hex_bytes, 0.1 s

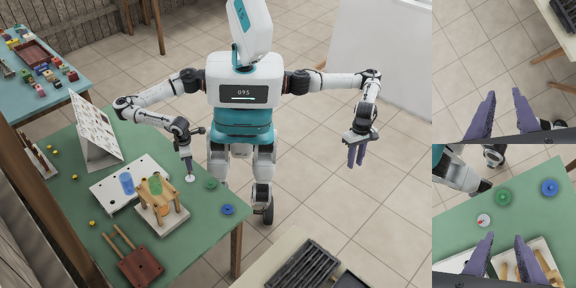R -152 1170 1020, 6 99 10, 16 9 -98, 40. L 548 1104 949, 6 98 -16, -93 0 -36, 32. Base. Camera 2112, -2 72 70, 100 3 0

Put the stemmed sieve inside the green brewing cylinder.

80572A8FD80D828622B64800800800800800800BFF800800800
